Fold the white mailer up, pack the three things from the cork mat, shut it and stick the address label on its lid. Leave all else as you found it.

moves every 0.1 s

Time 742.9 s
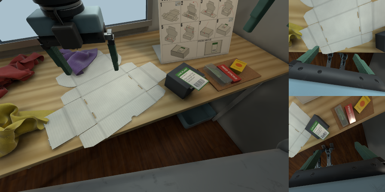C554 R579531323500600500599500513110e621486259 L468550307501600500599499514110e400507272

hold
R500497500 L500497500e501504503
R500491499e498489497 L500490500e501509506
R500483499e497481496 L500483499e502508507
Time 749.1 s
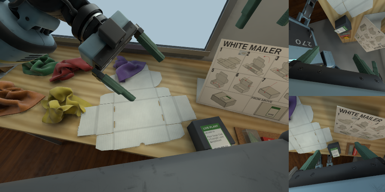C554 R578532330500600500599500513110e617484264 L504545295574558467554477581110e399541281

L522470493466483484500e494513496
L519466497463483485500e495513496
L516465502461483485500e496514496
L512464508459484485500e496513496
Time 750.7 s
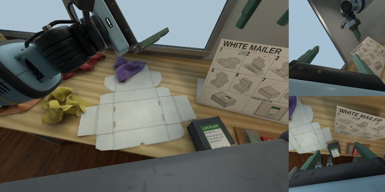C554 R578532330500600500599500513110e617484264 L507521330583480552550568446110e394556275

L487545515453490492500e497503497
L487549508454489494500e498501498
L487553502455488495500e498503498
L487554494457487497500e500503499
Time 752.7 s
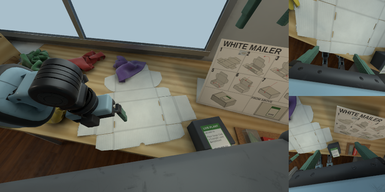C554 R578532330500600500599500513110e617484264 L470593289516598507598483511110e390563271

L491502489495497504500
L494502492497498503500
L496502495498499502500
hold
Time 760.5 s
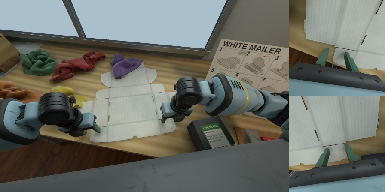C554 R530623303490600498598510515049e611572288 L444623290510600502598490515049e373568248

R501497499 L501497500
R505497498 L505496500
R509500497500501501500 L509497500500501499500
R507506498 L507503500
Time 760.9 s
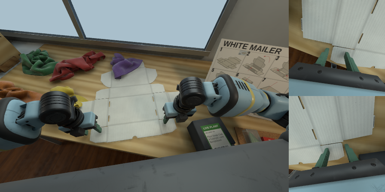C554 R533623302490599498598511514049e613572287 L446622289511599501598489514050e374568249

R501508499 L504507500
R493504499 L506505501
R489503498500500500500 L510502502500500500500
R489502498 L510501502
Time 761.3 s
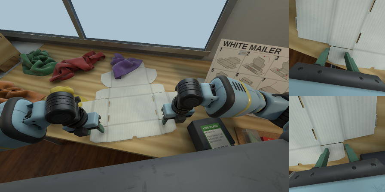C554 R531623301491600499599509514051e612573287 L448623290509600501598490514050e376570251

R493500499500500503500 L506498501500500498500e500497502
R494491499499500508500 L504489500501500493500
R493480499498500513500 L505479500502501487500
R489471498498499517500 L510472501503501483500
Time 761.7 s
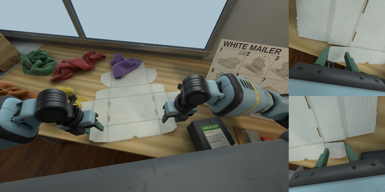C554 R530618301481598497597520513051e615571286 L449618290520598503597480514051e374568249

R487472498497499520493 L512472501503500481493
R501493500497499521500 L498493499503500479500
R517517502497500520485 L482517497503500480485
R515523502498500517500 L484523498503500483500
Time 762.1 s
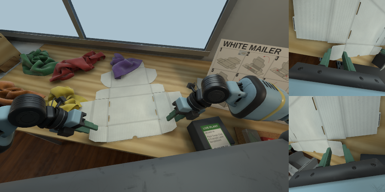C554 R533618301454589493588546512036e627569275 L446618289546589507588454513035e366565235

R504515501499500513496 L496515500502500487496
R494507501499500509500 L505507502501500491500
R488500499499500506500 L511499503501500494500
R486490497499500504500 L514489502501500496500
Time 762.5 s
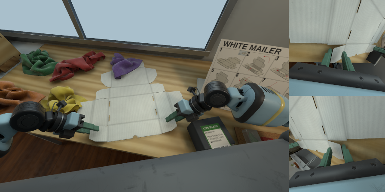C554 R530620301444582492581557512032e630570270 L449619290557582508581443511032e365566230

R485481497499500503500 L516481501501500497500
R480478497 L521479502
R472480496500500501497 L527480504e509503523
R463488495500500499497 L537487506499500501500e515509533
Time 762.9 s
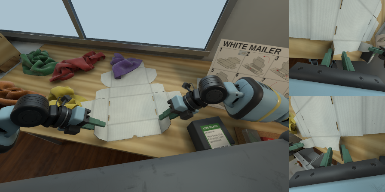C554 R520611300442581492580559511029e625572275 L459611292558581509580441511032e367566236

R459496494500500498500 L541496505499500502500
R472499496 L528500503
hold
L501500500
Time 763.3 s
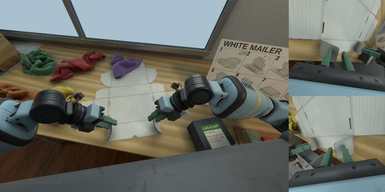C554 R511610298444582492581557511029e615576282 L469610292557582508581443512032e373571246

hold
R500501500
hold
hold
R487511498501500498500e488505507 L512511502500500502500
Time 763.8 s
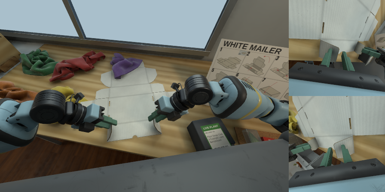C554 R511610298443582492581557512029e615576282 L469610293557582508581443512031e373571246

R476522497501500497500 L523521504500500503500
R480523498500500498500 L520523503499500503500
R490517499 L510518502
R496510499 L504510500500500500500
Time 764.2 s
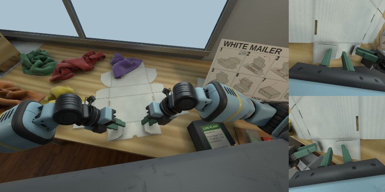C554 R503619297446584492583555512029e608581285 L476619294554584508583446512032e380577252

R498501499500500499500 L502500499
R496485498500500497500 L504484499499500502500
R495468501500500495521 L505467502499500505518
R498462513501500494500 L498462513499500507500
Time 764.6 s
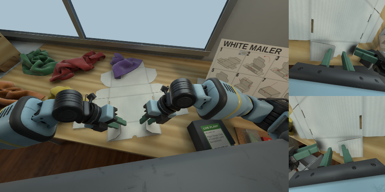C554 R502612297450586493585551512037e605579289 L478612294551586508585449512036e382574256

R502467526501500493500 L490467524499500507500
R511479538501500492500 L479478534499500508500
R518490544501500491500 L470489537499501509500
R523496547501500491500e498480510 L466496539499501509500e501482510
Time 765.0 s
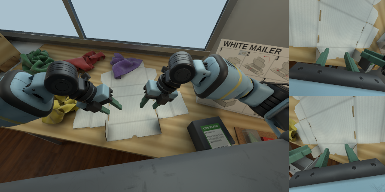C554 R505603310459591494590542513050e601570296 L471602305541591506590458513050e384566263

R524498547502500490500 L464499539499500509500
R524504547502500490500 L463504538499499510500
R522511545502500490500 L465510537499500510500
R521520543502500490500 L468519535499500510500
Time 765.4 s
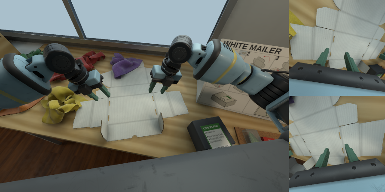C554 R516604332474596496595526514050e598564299 L454604324527596504595473513050e386561267

R521526540502500490500 L469527534499500510500
R520530539502500490500 L470531533499500510500
R518531537502500491500 L472531530500499510500
R510529523 L483529519
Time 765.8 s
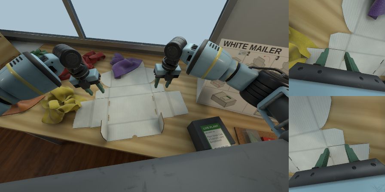C554 R525616349488599498598512514050e592564302 L441616337513599501598487514050e392562272

R503524508501500498500 L495524507500500502500e506505502
R499518500 L501518500
R498512499 L502511500501500501500
L501507500
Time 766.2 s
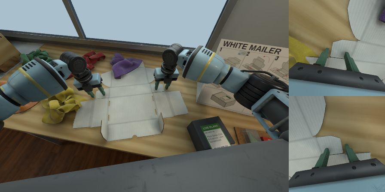C554 R526624352490599498598510514050e589567302 L440624339511599501598489514050e394564273

R499506500
hold
hold
R493504500 L506502502
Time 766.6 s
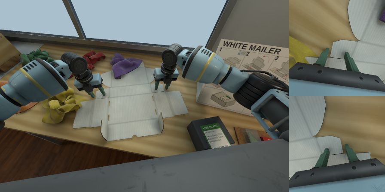C554 R526624352491600499599509514050e589567302 L440624339510600502599490514050e394564274

R488502501 L510501504
R488501501 L509501504
R493498500500500503500 L504498502500500498500
R494490500502500508500e512497498 L504489501501500493500
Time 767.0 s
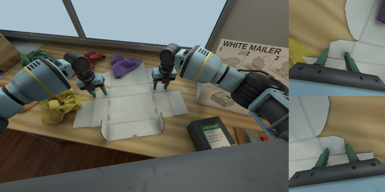C554 R524623352491600498599509514051e587567302 L441624340510600501598490515051e396564274

R493479499504501514500 L506479501502500487500
R489469497506502518500 L512470501503501483500
R487470496508502521493 L513471501503501481493
R501493499508503522500 L499493499503500480500
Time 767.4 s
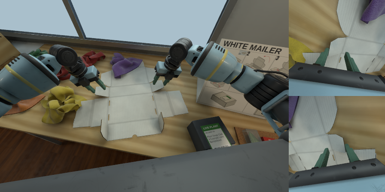C554 R521612352469595508595530513050e598566299 L444613341530595504594470514047e391563271

R517517502507504521486 L483518497503500480489
R515523502504503518500 L484525498502500483500
R504515500502502515496 L496516500502500487496e495512488
R494506499501501510500 L505506501502500491500
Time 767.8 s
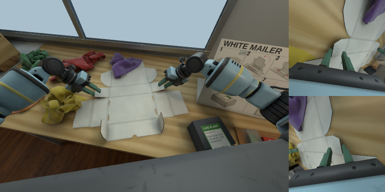C554 R526619352446583516584553512032e610574288 L439620340552585507584447512032e386570263

R488499498500501506500 L511499501501500494500
R486489498499500504500 L514489502501500496500
R485482497 L515482502500500497500
R480478497498498501500 L520478503
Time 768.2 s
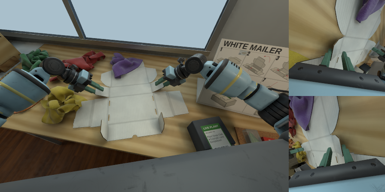C554 R521615351441579516581558511032e608575289 L444616340558581508580442512032e387571264

R472480496496497500497 L528479504500500500497
R462489495493495498500e469493521 L538488505500500501497
R457499494490493497500e458494523 L543498506500500502500
R460512494490493496500 L540511506500500503500
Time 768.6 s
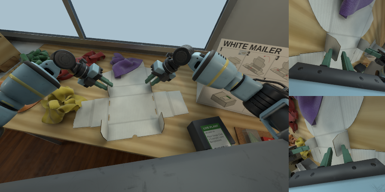C554 R505610349442581503581557511029e596572297 L459611343557582508581443512029e393570270

R468521495491493495500 L532520505499500503500
R480523497494496496500 L520522503499500502500
R490517499 L510518501
R497510500 L503510500
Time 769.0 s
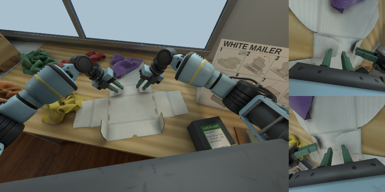C554 R496619348446584492583554512029e583574300 L469619344554584507583446512029e401573274

R499501500 L502501500
R497485499501500497500 L503484500500500503500e499488506
R496467500500499493500 L505466501500500507527e499476511
R508459507498498483500 L500456506505498515500
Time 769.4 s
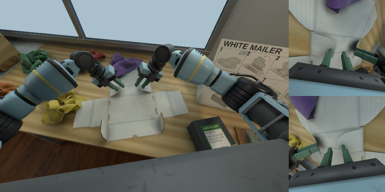C554 R495612348451587492586550512029e581570302 L470612344550586508586450512037e401568276

R523465514495497472500 L495459513510497523500
R533480518495497468500 L495472531517498526500
R537498518497498469500 L498486548522501525500
R529518511498499478500 L500496557524502522500
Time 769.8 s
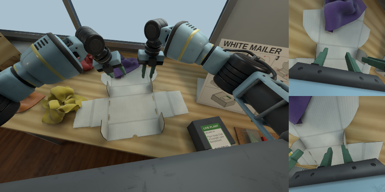C554 R505603353486598486598516514029e567554309 L469600354521594526597476507056e408555284

R517533503499500488500e489505499 L500502558524502519500e531491513
R508545496e497516496 L500512551521503512500e525501509
R503544495 L501519545518504506500e521510504
R501529496 L500525540515504502500
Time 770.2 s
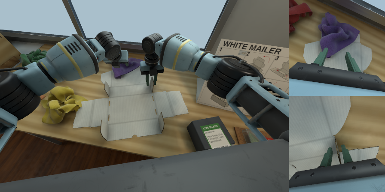C554 R512620354502599484599500514029e564559307 L469604379501582557600499499056e420555288

L500525536513504500500
R500500500 L500516522509503500500
hold
hold
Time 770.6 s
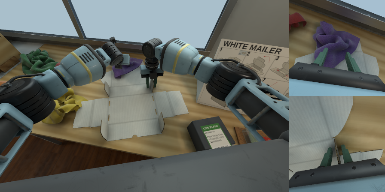C554 R512622353502599485599500514029e565561307 L469610389503574567600500494056e426559288

hold
hold
hold
L500501501
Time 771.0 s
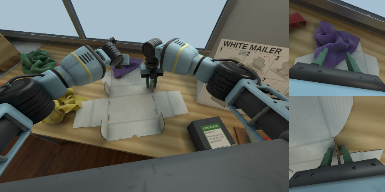C554 R512622353502599485599500514029e565561307 L469611389504574567600500494056e426559288

R500500500500500499500
L500501500
hold
hold
hold
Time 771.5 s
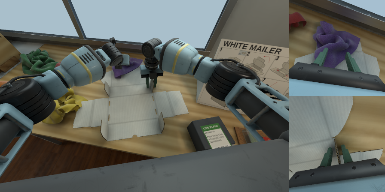C554 R512622353503599485599500514029e564561307 L469611389504574567600500494056e426560288

L496516505
L492531509
L494530508
R500500500500500500471 L498517505500500500496
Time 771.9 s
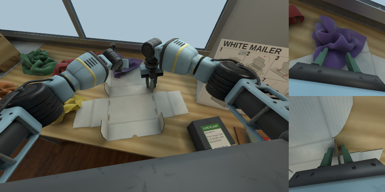C554 R512622353503599485599500514029e564561307 L467619392504574567600500494056e430563288

R499500500 L499511501
L500511501499500499485
hold
R498501501 L504510499
